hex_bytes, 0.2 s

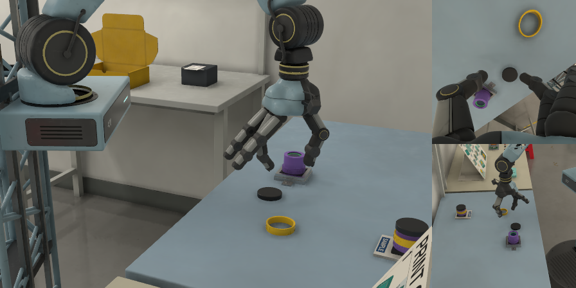R 158 404 1072, 0 100 0, -96 0 -28, 68, tips 0 -47 176, 30 125 157, 0 44 178, -30 124 157. Camera 507, 0 33 94, 100 -1 0

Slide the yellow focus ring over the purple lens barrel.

9EA9148127E58058198C2800800800800800800800800800800800800
